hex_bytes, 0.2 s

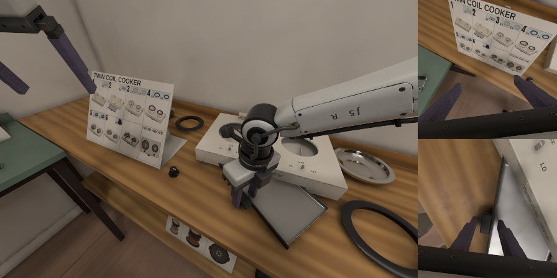R 102 402 248, 3 100 7, 86 -7 50, 50. L -337 112 338, -9 93 36, 99 4 13, 128. Base. Head 13 37. Camera 427, 0 61 80, 100 0 0

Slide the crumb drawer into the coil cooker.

7FE7FD82A8008008009C0800800800800800800000800800800800800
